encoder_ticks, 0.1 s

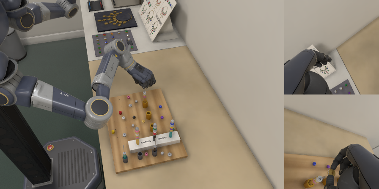R joints 15 69 -80 83 29 -97 91, 571 -63 176, 4 1 -100, 86 -50 3, 5, tips 18 32 107, 18 60 108, 6 44 65, -10 42 58, -22 41 53. L joints 47 76 -28 93 52 -115 13, 505 339 417, 0 0 -100, -100 0 0, 96, tips 15 12 123, 21 -106 124, 4 -106 125, -13 -107 122, -28 -104 102. Torso joints 627. Base. Camera 390 -814 974, 15 65 -74, 97 -23 -1
2216,2836,1137,2993,2375,945,3085,5,18,32,107,18,60,108,6,44,65,-10,42,58,-22,41,53,2585,2918,1735,3108,2634,734,2194,96,15,12,123,21,-106,124,4,-106,125,-13,-107,122,-28,-104,102,627,0,0,2048

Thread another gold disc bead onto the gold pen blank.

2215,2836,1137,2993,2376,944,3085,2,18,34,106,19,56,106,6,44,67,-10,42,60,-22,41,54,2585,2918,1734,3108,2634,734,2195,96,15,12,123,21,-106,124,4,-106,125,-13,-107,122,-28,-104,102,627,0,0,2048
